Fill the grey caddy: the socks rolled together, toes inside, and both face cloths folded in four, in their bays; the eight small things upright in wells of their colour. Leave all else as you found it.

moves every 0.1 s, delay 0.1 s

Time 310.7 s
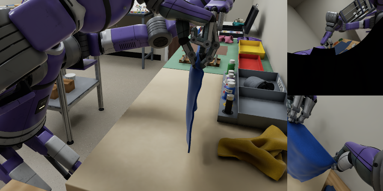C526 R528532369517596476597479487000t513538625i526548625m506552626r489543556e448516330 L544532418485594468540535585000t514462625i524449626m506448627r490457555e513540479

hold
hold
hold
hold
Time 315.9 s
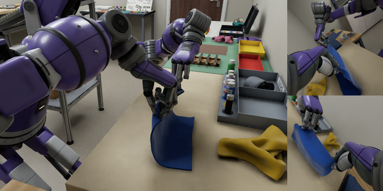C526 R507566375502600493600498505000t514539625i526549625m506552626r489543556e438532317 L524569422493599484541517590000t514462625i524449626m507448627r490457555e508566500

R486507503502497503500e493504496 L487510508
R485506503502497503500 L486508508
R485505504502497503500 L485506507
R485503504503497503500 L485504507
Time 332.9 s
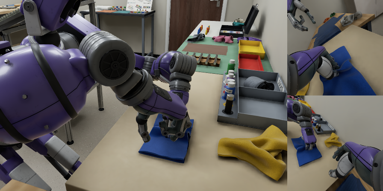C526 R506566350496599516597500525041t515519624i524575625m506575625r490540566e420542308 L518602400500600497527503596002t511469624i522453625m506451624r490457556e506580489

Lm498513493
L501503500
hold
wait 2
L500500500
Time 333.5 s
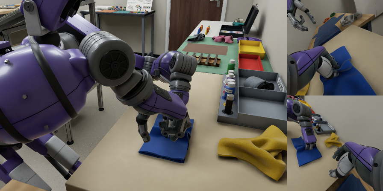C526 R506566350496599516597500525041t515519624i524575625m506575625r490540566e420542308 L518602400500600497527503596001t511469624i523453625m507451625r490457556e506580489

L500498501
L500494501
L500489500
L500485500
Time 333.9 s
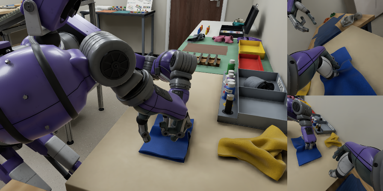C526 R507566350496599516597500525041t515519624i524575625m506575625r490540566e420542308 L518599400500600498527502596001t511469625i523453625m507451625r490457556e507579489

L500482500
L501480499
L501479500
L501479500
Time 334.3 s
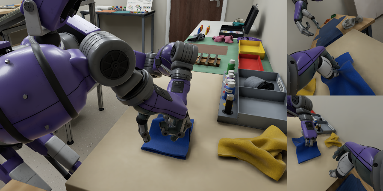C526 R507566350496599516597500525041t515519624i524575625m506575625r490540566e420542308 L519590400499600497527503596001t511469625i523453625m507451625r490457556e509575487

L501480500
L502479501499500500500
L503479501499499500500
L503480501499499500500
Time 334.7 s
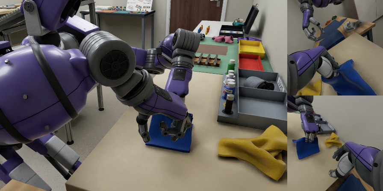C526 R507566350496599516597500525041t515519624i524575625m506575625r490540566e420542308 L519581401500600497526503596001t511469625i523453625m507451625r490457556e510570486

L503480501498499499500
L503480501
L504480501499499499500
L504479501498499499500
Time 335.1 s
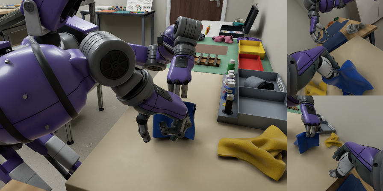C526 R507566350496599516597500525041t515519624i524575625m506575625r490540566e420542308 L521573401501600495526505597001t511469624i523453625m507451625r490457556e511567485

L504480501
L504481501499499500500
L504483501498499499500
L503485501
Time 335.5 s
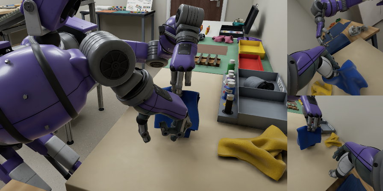C526 R507566350496599516597500525041t515519624i524575625m506575625r490540566e420542308 L523565401502600492524507597001t511468624i523453625m507451625r490457556e512562484

L502488501
L501492500
L501495500
L501498500499500500500
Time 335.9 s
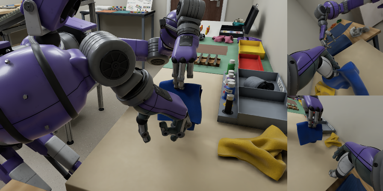C526 R507566350496599516597500525041t515519624i524575625m506575625r490540566e420542308 L523560402502600491524508597001t511468624i523453625m507451625r490457556e513559483

hold
hold
hold
hold
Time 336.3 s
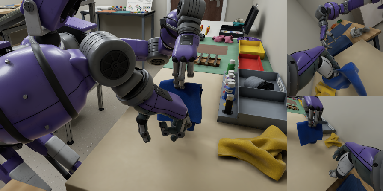C526 R507566350496599516597500525041t515519624i524575625m506575625r490540566e420542308 L524560401502599490524509597001t511468624i523453625m507451625r490457556e513559483

hold
hold
hold
hold
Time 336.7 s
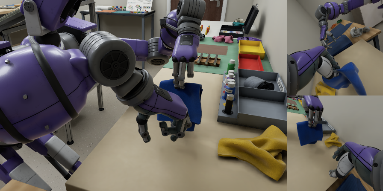C526 R507566350496599516597500525041t515519624i524575625m506575625r490540566e420542308 L524560401502599490524509597001t511468624i523453625m507451625r490457556e513559483

hold
hold
hold
hold
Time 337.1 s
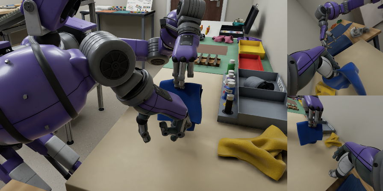C526 R507566350496599516597500525041t515519624i524575625m506575625r490540566e420542308 L524560401502599490524509597001t511468624i523453625m507451625r490457556e513559483

hold
hold
hold
hold
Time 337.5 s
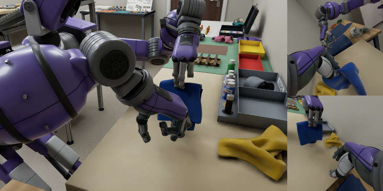C526 R507566350496599516597500525041t515519624i524575625m506575625r490540566e420542308 L524560401502599490524509597001t511468624i523453625m507451625r490457556e513559483

hold
hold
L500499501
L499497502500502500500
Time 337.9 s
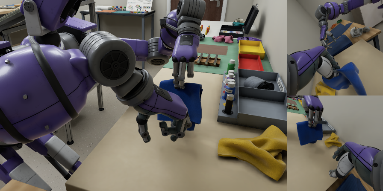C526 R507566350496599516597500525041t515519624i524575625m506575625r490540566e420542308 L524560402502599490524509597001t511468624i523453625m507451625r490457556e513559483

L499495504500504500500
L499494505500505501500
L499492506499507501500e500495503
L499490508499508501500
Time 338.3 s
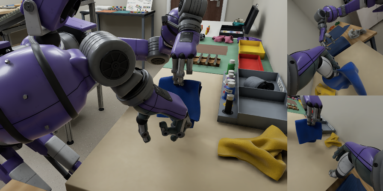C526 R507566350496599516597500525041t515519624i524575625m506575625r490540566e420542308 L523557404501599489532510594001t511468624i523453625m507451625r490457556e513558483

L498489509499509501500
L498488510499511502500
L498486511500512502500
L498486511500512502500
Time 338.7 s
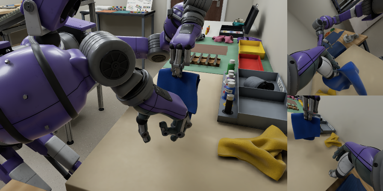C526 R507566350496599516597500525041t515519624i524575625m506575625r490540566e420542308 L522552408497599488544512589001t512468625i523452625m507451625r490457556e513556483

L498487511499512502500
L498486511499512502500e500488500
L498486511499512502500e500482503
L498486512499512501500e499483504
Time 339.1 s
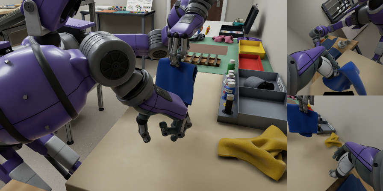C526 R507566350496599516597500525041t515519624i524575625m506575625r490540566e420542308 L521546413492599488559515579001t513468625i523452625m507451625r490457556e513551481

L498486512499512501500e499485501
L498487511500511502500e499485499
L498487510500511502500e498482501
L498488510499511502500e498484501
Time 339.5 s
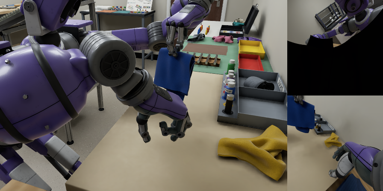C526 R507566350496599516597500525041t515519624i524575625m506575625r490540566e420542308 L520539418487598488573517566001t514468625i523452625m507451625r490457556e513542482

L499489509499510502500i495515493e498487499
L499490508500508501500e499489497
L499492506500506500500e498490498
L499495504500505501500t504468487m498514492e498491500
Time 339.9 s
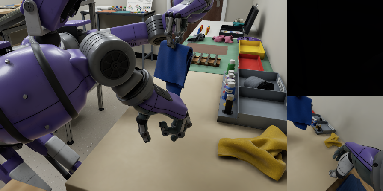C526 R507566350496599516597500525041t515519624i524575625m506575625r490540566e420542308 L519535422484598489580520556001t514468625i524453625m507451625r490457556e512537481

L499496503500504501500e498492501
L500497502m498514492e499493501
L500498501500501500500e499496501
hold
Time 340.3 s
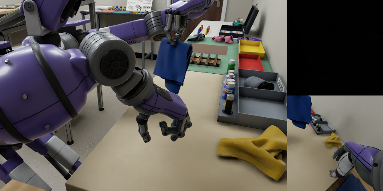C526 R507566350496599516597500525041t515519624i524575625m506575625r490540566e420542308 L519534423483598489582520553001t514468625i524453625m506452625r490457556e512534482

Li494513494
hold
hold
hold
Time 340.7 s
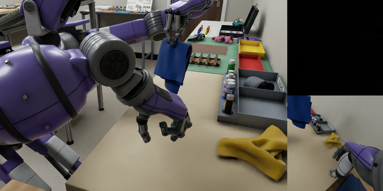C526 R507566350496599516597500525041t515519624i524575625m506575625r490540566e420542308 L519534423482598490582520553001t514468625i526454624m506452625r490457556e512534482

hold
hold
hold
Lt504467487
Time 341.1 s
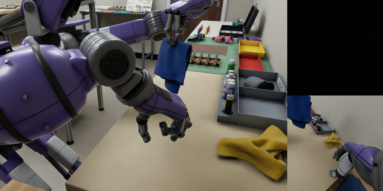C526 R507566350496599516597500525041t515519624i524575625m506575625r490540566e420542308 L519534423482598490582520553001t514468625i526454624m506452625r490457556e512534482

hold
hold
hold
hold
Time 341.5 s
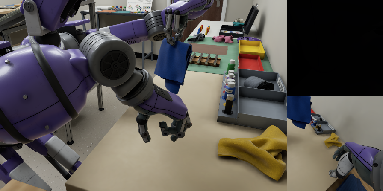C526 R507566350496599516597500525041t515519624i524575625m506575625r490540566e420542308 L519534423482598490582520553001t514468625i526454624m506452625r490457556e512534482

hold
hold
hold
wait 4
R501500502502499501500i500501500
